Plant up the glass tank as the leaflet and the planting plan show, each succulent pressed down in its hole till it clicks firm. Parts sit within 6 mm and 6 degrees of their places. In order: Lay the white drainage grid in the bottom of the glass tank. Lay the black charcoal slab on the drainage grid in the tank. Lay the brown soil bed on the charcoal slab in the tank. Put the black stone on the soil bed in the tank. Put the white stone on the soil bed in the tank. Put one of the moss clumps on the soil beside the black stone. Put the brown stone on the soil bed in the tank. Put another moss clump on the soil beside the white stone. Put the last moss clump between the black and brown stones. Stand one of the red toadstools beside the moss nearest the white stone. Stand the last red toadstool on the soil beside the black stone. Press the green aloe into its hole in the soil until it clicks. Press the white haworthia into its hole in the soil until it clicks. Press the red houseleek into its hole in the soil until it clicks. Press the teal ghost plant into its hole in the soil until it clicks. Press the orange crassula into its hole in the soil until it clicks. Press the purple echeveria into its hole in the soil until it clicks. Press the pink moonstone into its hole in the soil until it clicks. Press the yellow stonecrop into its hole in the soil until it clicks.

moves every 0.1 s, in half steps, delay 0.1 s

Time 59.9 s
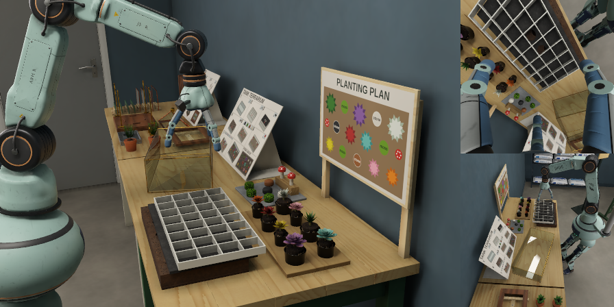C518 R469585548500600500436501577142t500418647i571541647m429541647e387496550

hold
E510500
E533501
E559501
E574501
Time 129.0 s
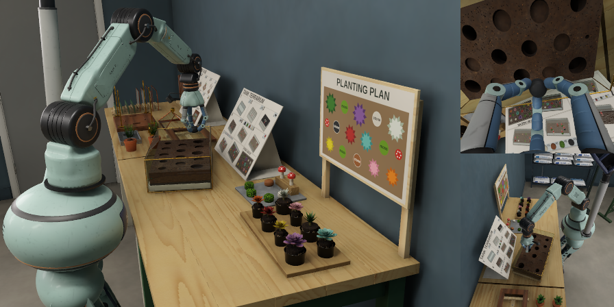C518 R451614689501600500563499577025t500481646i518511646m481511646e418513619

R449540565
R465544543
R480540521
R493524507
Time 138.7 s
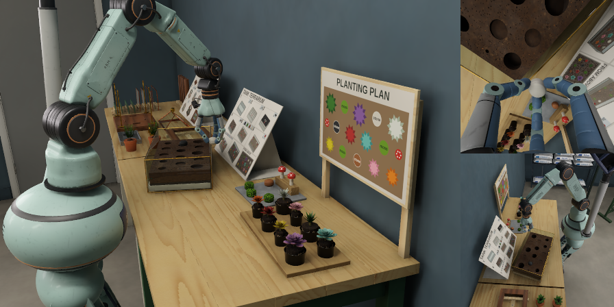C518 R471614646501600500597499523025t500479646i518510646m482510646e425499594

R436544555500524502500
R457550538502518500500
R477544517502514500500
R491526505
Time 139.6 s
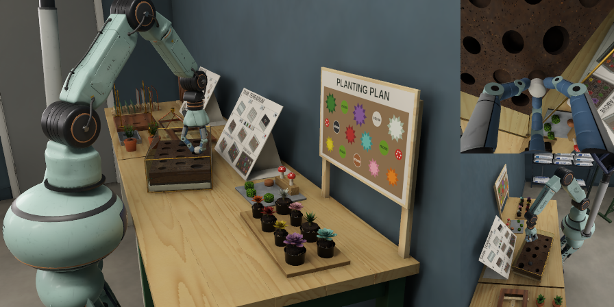C518 R459625656501600500600499505025t500479646i518510646m482510646e423504604

R500534500
R500526500
R500514500
R500504498
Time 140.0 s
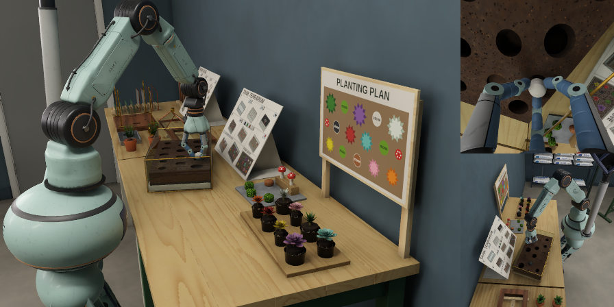C518 R459631656500600500600500505025t500479646i518510646m482510646e425507607

hold
R500500500
Rt500505498i492496496m507496497
Rt500502499i497499499m502499499
Rt500499500i501501500m499501500
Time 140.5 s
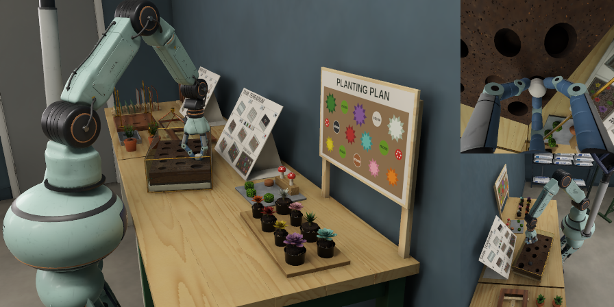C518 R459632656501600500600499505025t500479646i518510646m482510646e425507607

Rt500497500i503502500m497502500
Rt500496500i504502500m497502500
Rt500497500
Rt500498500i503502500m498501500
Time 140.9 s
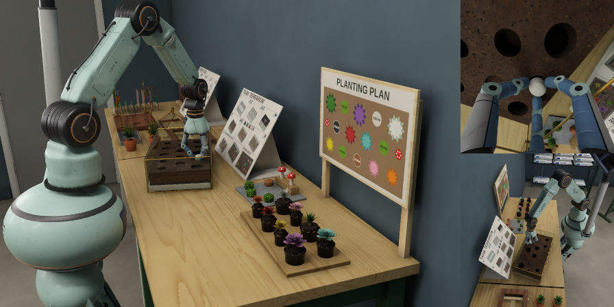C518 R459632656501600500600499505032t500476646i521512647m479512646e425507607

Rt500498500m499501500
Rt500498501m499501500
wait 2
R500476500
R505450497
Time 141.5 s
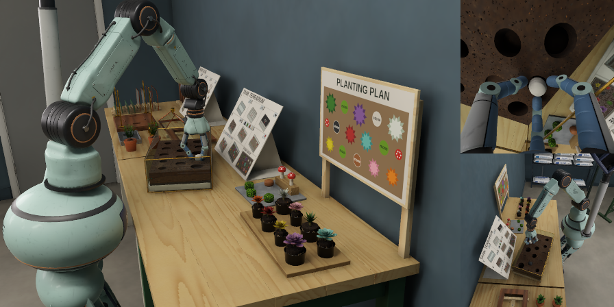C518 R459632656500600500600500505037t500473647i523513647m477513646e425507607

R516432486500498500500
R533430473500494500500
R556442456500494500500
R572462443500494502500
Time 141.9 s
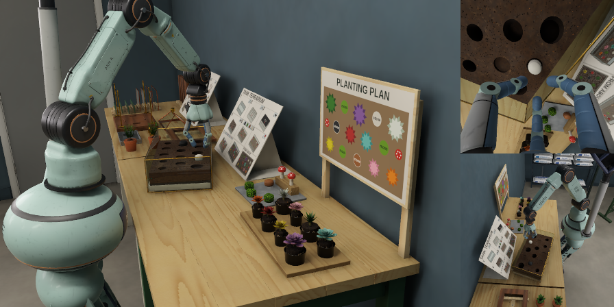C518 R464617652501600501600499507038t500473647i523513647m477513646e422501600

R581482436500494502500
R584496434498494500500
R582510434498494498500
R582520434500492498500m499500500
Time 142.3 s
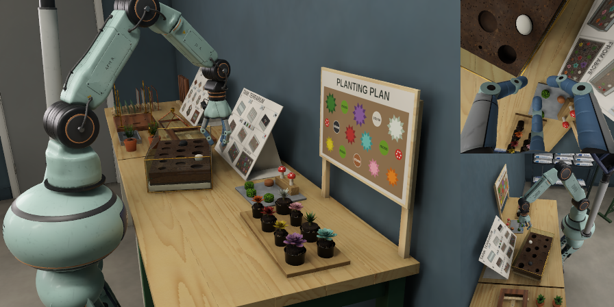C518 R481614638500600500599500512038t500473647i523513647m477513646e428500593

R579534436500492500500
R577546439498494500500
R565560450498494498500
R551568460500494498500
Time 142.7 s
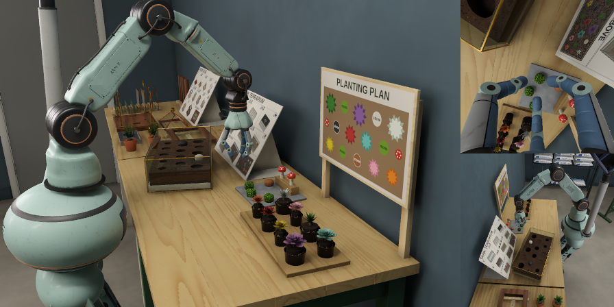C518 R498622625500600500599500517038t500473647i523513647m476513646e439506589

R531564473500496498500
R514548488498498498500
R505526497498498498500
hold
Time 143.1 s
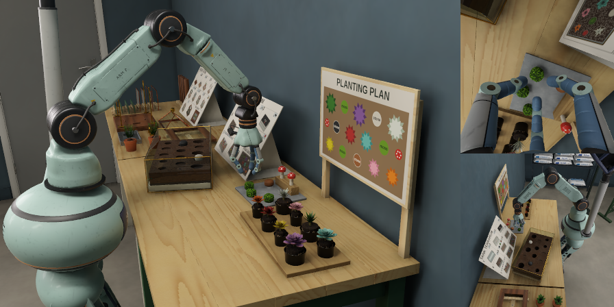C518 R504634620500600500598500520038t500473647i523513647m476513646e447514589

hold
hold
R500518500
R500538500
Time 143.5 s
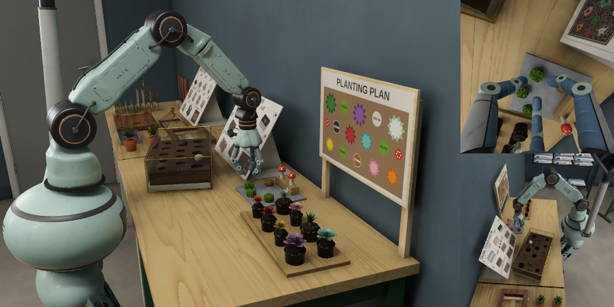C518 R504635620501600500598499520038t500473647i523513647m476513646e447515589

R500544500
R500540500
R498534500
R498530500
